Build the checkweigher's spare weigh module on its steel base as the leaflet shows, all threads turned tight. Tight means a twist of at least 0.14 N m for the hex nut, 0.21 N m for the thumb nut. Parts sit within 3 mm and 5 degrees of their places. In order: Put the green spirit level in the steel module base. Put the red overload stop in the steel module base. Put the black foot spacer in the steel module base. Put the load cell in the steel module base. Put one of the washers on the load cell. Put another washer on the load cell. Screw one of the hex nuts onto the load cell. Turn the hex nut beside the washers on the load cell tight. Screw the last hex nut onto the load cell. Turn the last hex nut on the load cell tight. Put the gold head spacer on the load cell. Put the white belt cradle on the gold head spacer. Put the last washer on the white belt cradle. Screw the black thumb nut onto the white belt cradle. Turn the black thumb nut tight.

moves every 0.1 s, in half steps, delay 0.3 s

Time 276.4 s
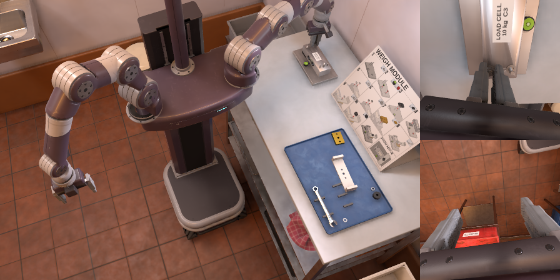C561 R376820378500600501593499537094e403708411 L611858580500600500400500507012e573760539

L500498500499610498500
L500498500499610498500
L500498500499612498500
L502498499499612498500
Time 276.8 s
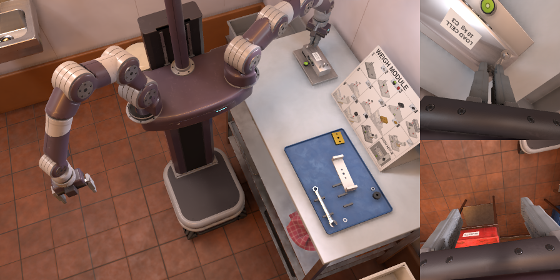C561 R376820378500600501593499537094e403708411 L611858581500600500436500577012e573760539

L502498499499610498500
L501498497499610498500
L501498497499610498500
L501498497499610498500
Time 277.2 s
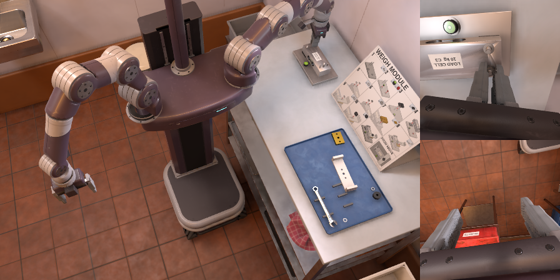C561 R376820378500600501593499537094e403708411 L611858581499600500511500599012e573761539

L501498497499612498500
L501498497499612498500
L501498497499610498500
L501498497499610498500
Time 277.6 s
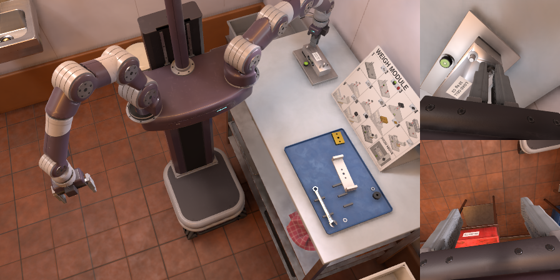C561 R376820378500600501593499537094e403708411 L611858581500600500579500561012e573760539

L499498498499612498500
L499498498499604498500
L499498498499566498500
hold
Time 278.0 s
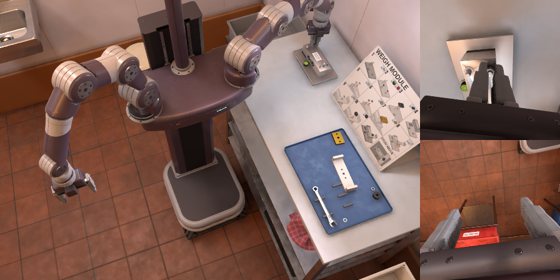C561 R376820378500600501593499537094e403708411 L611858581500600500599500485012e573760539

L499498498500504500500
hold
hold
L499498498500500500510
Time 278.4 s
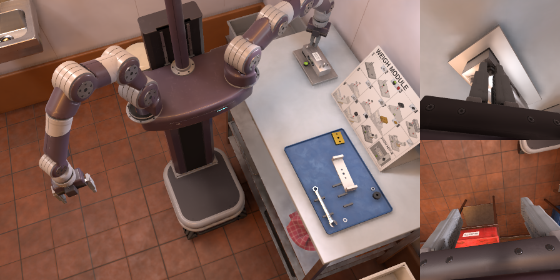C561 R376820378500600501593499537094e403708411 L611858581500600500590500457012e573760539

L499498498500500500507
L499498498500492500500
L499498498500454500500
L501498497500414500500
L501498497501394502500
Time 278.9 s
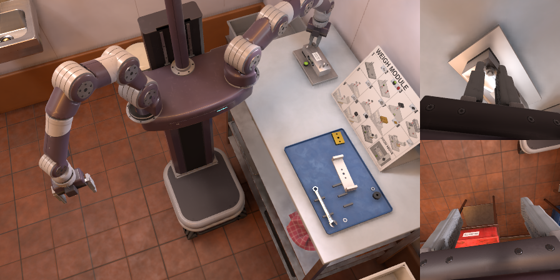C561 R376820378500600501593499537094e403708411 L611858581500600500590500457019e573760539

L499498498501390502500
L499498498501390502500
L499498498500390500500
L499500498501390502500
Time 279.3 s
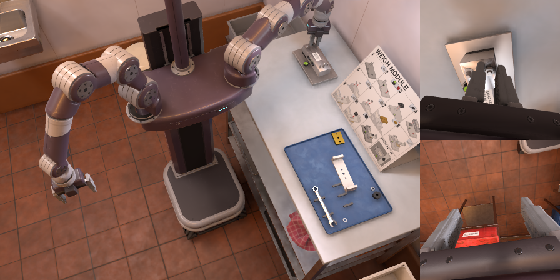C561 R376820378500600501593499537094e403708411 L611858581500600500599500516019e573761539

L499498498501388502500
L498498496501388502500
L498498496501388502500
L499498498501390502500
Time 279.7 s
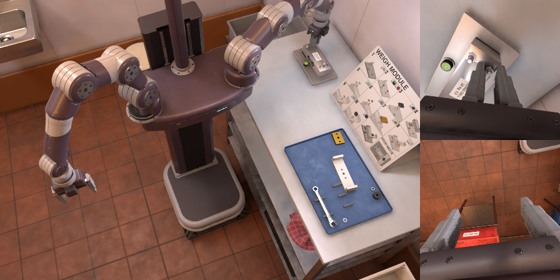C561 R376820378500600501593499537094e403708411 L611858581500600500557500582019e573761539

L499498498502390499500
L499498498502390499500
L499498498501390502500
L499498498501390502500
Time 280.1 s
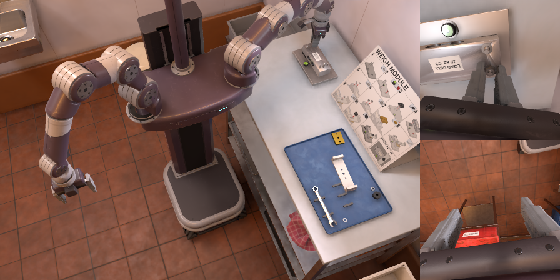C561 R376820378500600501593499537094e403708411 L611858581499600500480500598019e573761539

L499498498500390500500
L499498498500388500500
L499498498500388500500
L501498497501390502500
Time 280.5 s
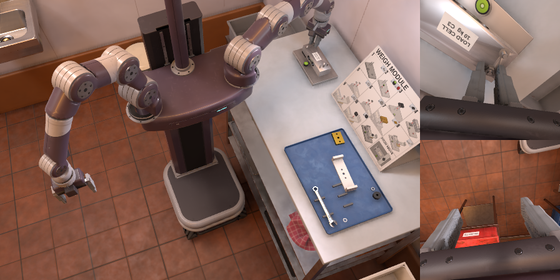C561 R376820378500600501593499537094e403708411 L611858581499600500415500553019e573761539

L502498499501390502500
L499498498503390501500
L499498498503388501500
L499498498502388499500
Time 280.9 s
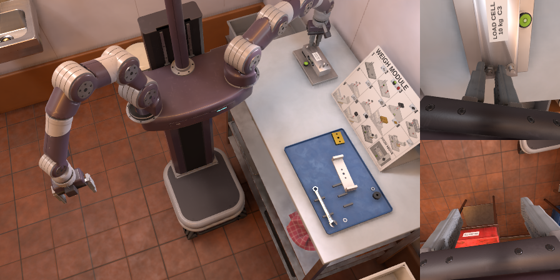C561 R376820378500600501593499537094e403708411 L611858581499600500403499476019e573761539

L499498498500390500500
L499498498500390500500
L500498500501396502500
L500498500501434502500
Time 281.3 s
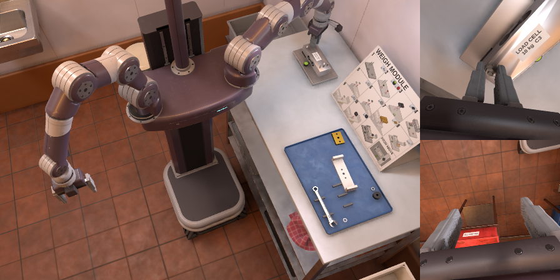C561 R376820378500600501593499537094e403708411 L611858581500600500459500409019e573761539

hold
L500498496502496499500
L498498496502500499481
L499498498
